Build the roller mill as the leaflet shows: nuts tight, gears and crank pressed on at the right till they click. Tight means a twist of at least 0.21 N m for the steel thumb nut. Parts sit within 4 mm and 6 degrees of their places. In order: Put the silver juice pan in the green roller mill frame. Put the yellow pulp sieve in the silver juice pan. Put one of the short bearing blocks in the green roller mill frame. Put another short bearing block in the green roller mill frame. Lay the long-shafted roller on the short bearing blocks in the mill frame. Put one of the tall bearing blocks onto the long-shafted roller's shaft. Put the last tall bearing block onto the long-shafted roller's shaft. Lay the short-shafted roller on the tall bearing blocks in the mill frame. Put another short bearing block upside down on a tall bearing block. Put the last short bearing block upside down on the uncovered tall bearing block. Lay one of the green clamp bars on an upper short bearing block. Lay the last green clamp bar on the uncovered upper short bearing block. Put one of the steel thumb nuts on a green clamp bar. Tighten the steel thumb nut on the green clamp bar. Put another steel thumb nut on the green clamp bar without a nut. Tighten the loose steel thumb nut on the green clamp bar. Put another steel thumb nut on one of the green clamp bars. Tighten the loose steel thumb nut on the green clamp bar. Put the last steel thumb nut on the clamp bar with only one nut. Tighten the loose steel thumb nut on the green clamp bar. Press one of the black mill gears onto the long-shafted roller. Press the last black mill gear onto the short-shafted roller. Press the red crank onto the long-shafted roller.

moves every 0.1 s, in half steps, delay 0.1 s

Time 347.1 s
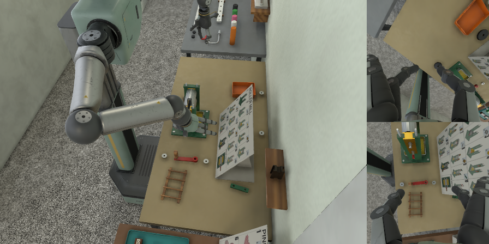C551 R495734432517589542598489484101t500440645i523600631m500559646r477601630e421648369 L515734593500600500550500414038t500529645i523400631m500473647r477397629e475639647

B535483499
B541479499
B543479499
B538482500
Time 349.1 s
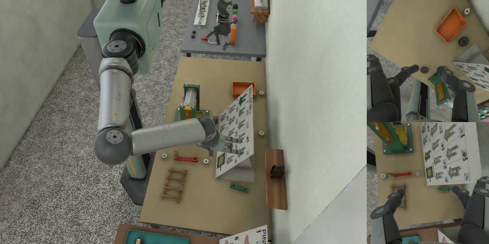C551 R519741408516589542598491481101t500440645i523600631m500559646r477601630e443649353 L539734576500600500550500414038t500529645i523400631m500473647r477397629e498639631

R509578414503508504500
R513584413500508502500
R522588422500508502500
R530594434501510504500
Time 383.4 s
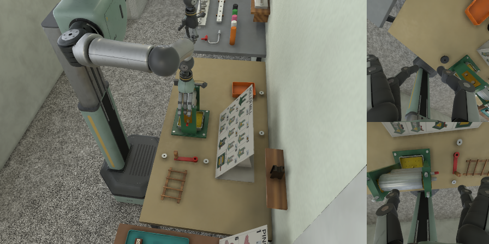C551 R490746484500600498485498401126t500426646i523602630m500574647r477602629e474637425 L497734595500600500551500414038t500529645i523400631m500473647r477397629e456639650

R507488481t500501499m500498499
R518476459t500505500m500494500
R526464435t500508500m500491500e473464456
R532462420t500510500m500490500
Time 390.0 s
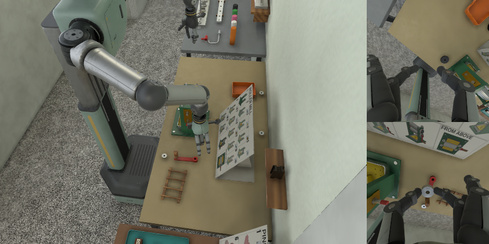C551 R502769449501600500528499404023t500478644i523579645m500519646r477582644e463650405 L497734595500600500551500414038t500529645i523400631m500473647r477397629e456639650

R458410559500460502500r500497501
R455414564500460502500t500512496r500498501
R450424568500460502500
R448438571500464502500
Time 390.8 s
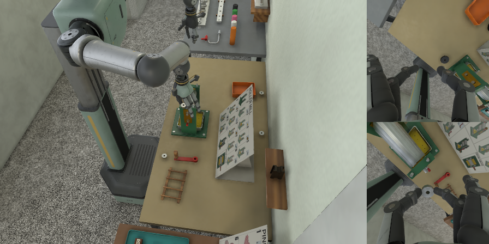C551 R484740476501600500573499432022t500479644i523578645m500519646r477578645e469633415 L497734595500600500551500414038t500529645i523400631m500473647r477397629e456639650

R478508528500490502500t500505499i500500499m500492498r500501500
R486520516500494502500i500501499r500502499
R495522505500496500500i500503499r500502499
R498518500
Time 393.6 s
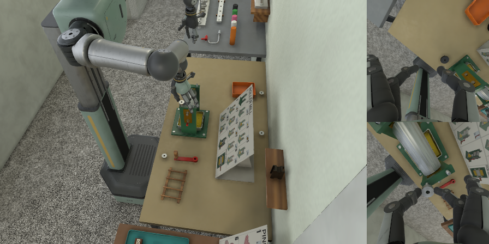C551 R483748485501600499578499437024t500478645i523580644m500519646r477579644e474639423 L497734595500600500551500414038t500529645i523400631m500473647r477397629e456638650

R498510498
R498502498t500506498m500490497
Rt500507497i500499500m500489496
Rt500507498r500499501
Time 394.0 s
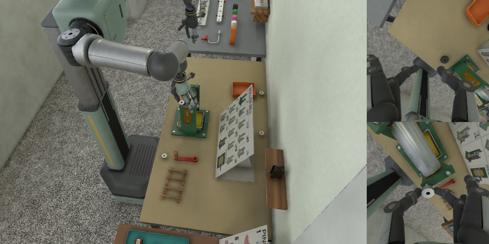C551 R483748485501600499578499437023t500479645i523580644m500519646r477579644e474640423 L497734595500600500551500414038t500529645i523400631m500473647r477397629e456638650

Ri500498501m500488496
Rt500507498
hold
Rt500506498m500491497r500499500
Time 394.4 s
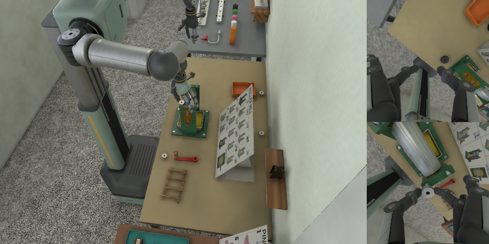C551 R483748485501600499578499437023t500479645i523578645m500519646r477579645e474640423 L497734595500600500551500414038t500529645i523400631m500473647r477397629e456638650

R498498500m500492498
R498496500i500501499r500501499
R498496498i500502499
R498498498
hold
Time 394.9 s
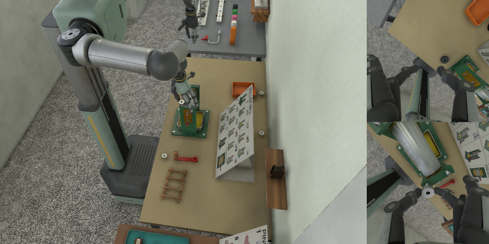C551 R483747485501600499578499437023t500479644i523579645m500519647r477579644e474639423 L497734595500600500551500414038t500529645i523400631m500473647r477397629e456638650

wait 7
R498504500498500500500
R497508505492498499500
R497508505490498498500
R498506502493500497500
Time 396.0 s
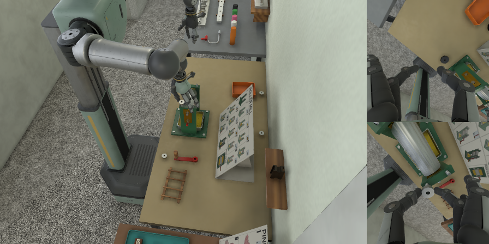C551 R483748485501600496578496438023t500479644i523580644m500519647r477579644e475639427 L497734595500600500551500414038t500529645i523400631m500473647r477397629e456638650

R498506500
R496508499
R495512497
R498514498
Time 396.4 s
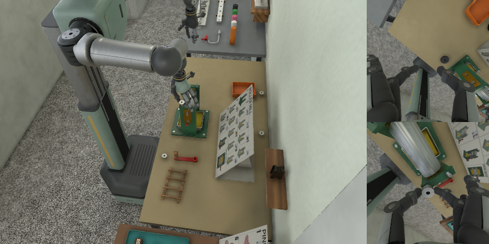C551 R483749486502600494578494438023t500479644i523580644m500519647r477579644e476640428 L497734595500600500551500414038t500529645i523400631m500473647r477397629e456638650

R498512500
R498512498
R497512496
R498500498m500489497r500501500
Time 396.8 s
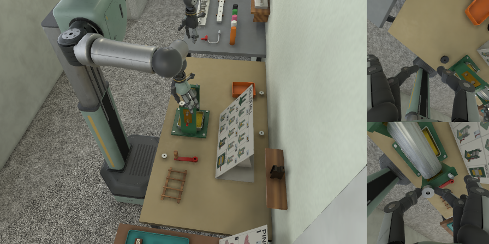C551 R483752486502600494578495438023t500479644i523580644m500519646r477579644e476642428 L497734595500600500551500414038t500529645i523400631m500473647r477397629e456638650

Ri500499500m500488496r500500501
Rr500499501
Ri500499501r500498501
Rm500489496r500499500
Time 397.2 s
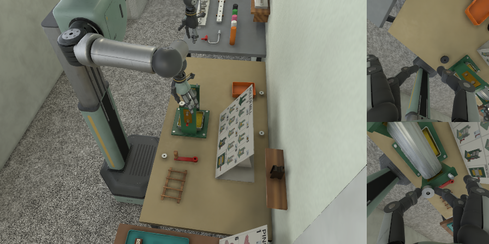C551 R483751486502600494578495438023t500479644i523579645m500519647r477579645e476642429 L497734595500600500551500414038t500529645i523400631m500473647r477397629e456639650

hold
R497500496500508500500i500499500m500490497r500499500
R495500497500546498500
R496502499501588494500t500507498m500488496
R496502499503606491500t500509498m500486495
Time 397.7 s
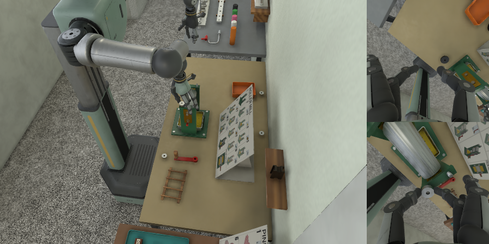C551 R483751486502600494561494421023t500479644i523578645m500519647r477577645e476644428 L497734595500600500551500414038t500529645i523400631m500473647r477397629e456638650

R496502499503610493500t500510497m500483494
R496500499503612493500t500511496m500481492
R494500499503610493500t500512496m500479491e503494504
R494502501503612491500t500514495m500477490
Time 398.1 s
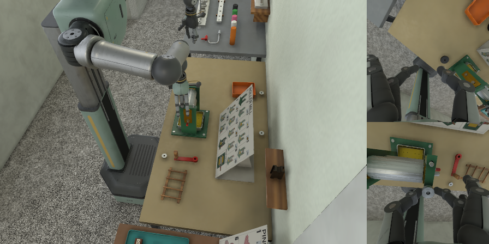C551 R483751485502600494483494402022t500479644i523578645m500519646r477577645e475647426 L497734595500600500551500414038t500529645i523400631m500473647r477397629e456639650

R494500503501610492500e500508498
R494500503503610493500e503494506
R494502503503612493500e503490506
R495500505503610493500
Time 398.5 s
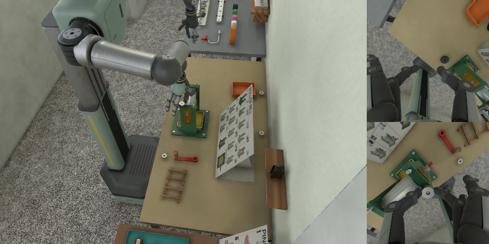C551 R483751485502600494416498446021t500480644i523578645m500518646r477577645e475646426 L497734595500600500550500414038t500529645i523400631m500473647r477397629e456639650

R497500505503610493500e502496502
R499500504503612491500e503492506
R499500506503610491500
R499500506503610491500e500504498
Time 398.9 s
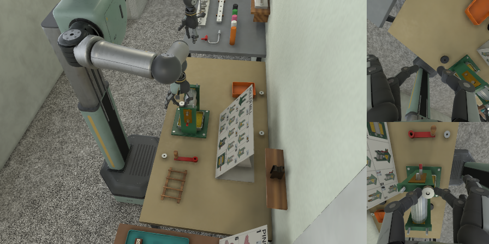C551 R483751485501600493403503525021t500479645i523578645m500518646r477577645e475647426 L497734595500600500551500414038t500529645i523400631m500473647r477397629e456639650

R501500504503612491500e501492504 Le502496498
R503500504503610491500
R503498504503612491500e500500500
R503500504502612490500e503490506
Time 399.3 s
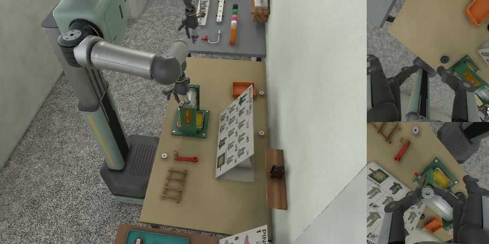C551 R482751485501600494454506589021t500479645i523578645m500518646r477577645e475647425 L497734595500600500551500414038t500529645i523400631m500473647r477397629e456638650

R504500501502610490500
R504498501503610491500m500479492e500498500
R504500499503612491500e501488506 Le500506500
R504500499501612492500
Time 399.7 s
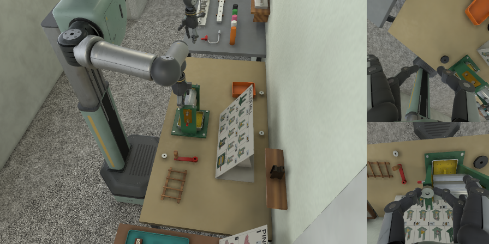C551 R482751486502600495534505594021t500479645i523578645m500518646r477577645e475646426 L497734595500600500551500414038t500529645i523400631m500473647r477397629e456638650

R502498498501612492500
R502500498503612491500e497512494
R501500496503604491500e503486506
R499498496501564496500
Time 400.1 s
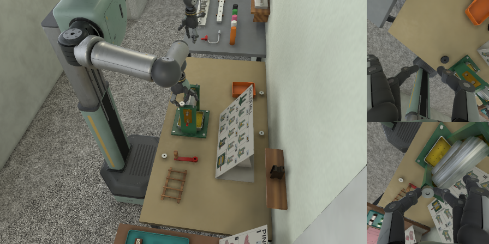C551 R483752486502600495592500538021t500479645i523578645m500518646r477577645e475648426 L497734595500600500551500414038t500529645i523400631m500473647r477397629e456639650

R499498496500524498500
R499500496
hold
R499500496500500500500t500511496m500484494
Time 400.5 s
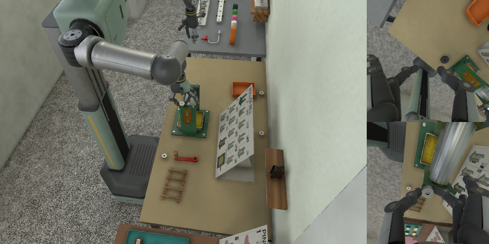C551 R483752486502600494598499520021t500479645i523578645m500518646r477577645e475647426 L497734595500600500551500414038t500529645i523400631m500473647r477397629e456639650

R499502494507498503500t500504499m500494498
R499504492513498504500t500499500m500501500
R499504492510498502500
R497502494504490499500t500499500
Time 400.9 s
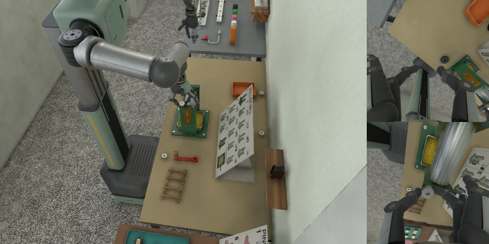C551 R483752486500600500598500520024t500478645i523578645m500520646r477577645e473648421 L497734595500600500551500414038t500529645i523400631m500473647r477397629e456639650

R498502498500454500500t500499500m500500499
R498502500500418500500t500497500m500501500
R498502500500400500500m500502500e503476508 Le500502500
R498500498500392500500t500498500i500502499r500502499
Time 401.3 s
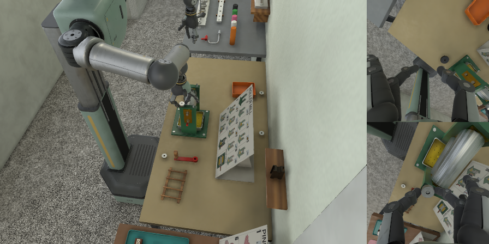C551 R483752485500600501581499559027t500476645i523578645m500521646r477577645e473646421 L497734595500600500551500414038t500529645i523400631m500473647r477397629e456640650

R498500498500390500500i500512494m500502500r500512493
R498500498500392500500i500514492r500514492e504478512
R498502498500392498500i500514492r500518489
R498502500500392498500i500513491r500514491e504474512
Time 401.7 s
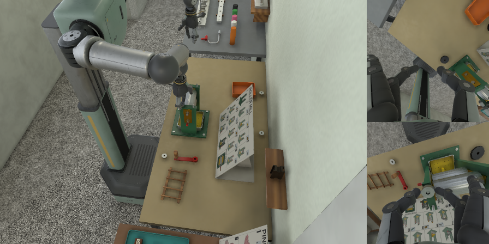C551 R483752485500600501512499599031t500475645i523589639m500523646r477588639e474641423 L497734595500600500551500414038t500529645i523400631m500473647r477397629e456639650

R498502500500392500500i500511492r500511492
R500500498500390500500i500507494e502472516
R498500498500390500500
R498500498500392500500
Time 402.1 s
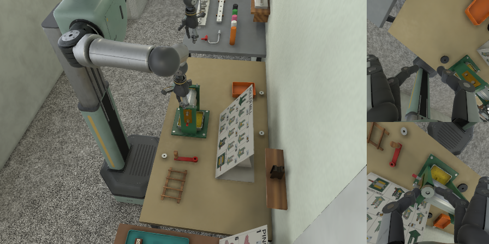C551 R483752485500600501435499576031t500475645i523601631m500523646r477601630e475635427 L497734595500600500551500414038t500529645i523400631m500473647r477397629e456640650

R498502500500392500500i500503497r500501499e502496502
R498502498500392498500
R498502498500392498500e500500500
R498502498500392500500e500504498
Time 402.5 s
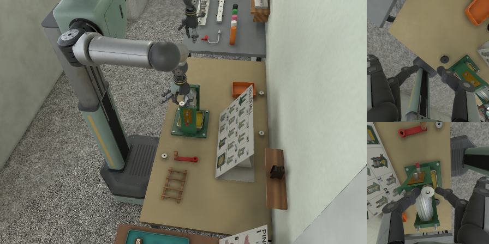C551 R483752485500600501400500504031t500475645i523600632m500523646r477602629e475634428 L497734595500600500551500414038t500529645i523400631m500473647r477397629e456639650

R498500500500392500500
R498500500500392498500e500502498
R496502499500392498500
R498502498500390500500e500502498
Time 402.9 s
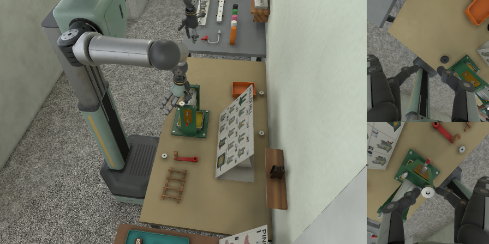C551 R483752485500600501428501430031t500475645i523600632m500523646r477602629e475634428 L497734595500600500551500414038t500529645i523400631m500473647r477397629e456639650

R500500498500392500500e500502500
R498502498500392500500
R498502498500392498500e500502500
R498500500500392498500
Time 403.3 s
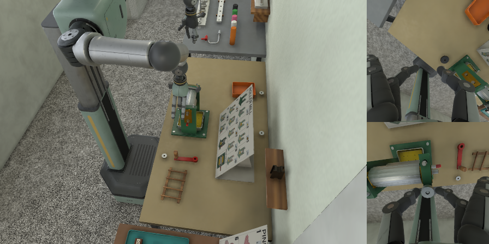C551 R483752485500600501502501400031t500475645i523600632m500523646r477602629e475634428 L497734595500600500551500414038t500529645i523400631m500473647r477397629e456639650

R498502498500392500500e500502498
R498502498500392500500e497506496
R498502498500392500500
R498500498500398498500
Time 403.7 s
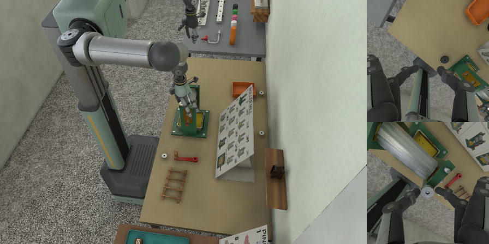C551 R483752485500600501574500433031t500475645i523600632m500523646r477602629e475634428 L497734595500600500551500414038t500529645i523400631m500473647r477397629e456640650

R498498500500436498500
R496502499500478500500
R498502498
hold
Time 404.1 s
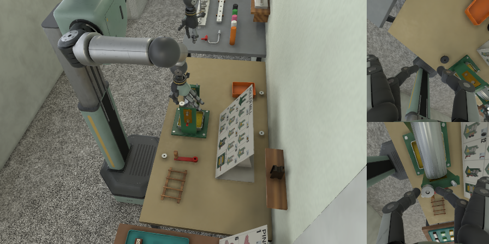C551 R483752485501600501594500467031t500475645i523600632m500523646r477602629e475632429 L497734595500600500551500414038t500529645i523400631m500473647r477397629e456640650

Rt500502500i500503497m500499500
R498502500500502500500t500506500m500496500
R498502500500504500500
Rt500505500m500496500
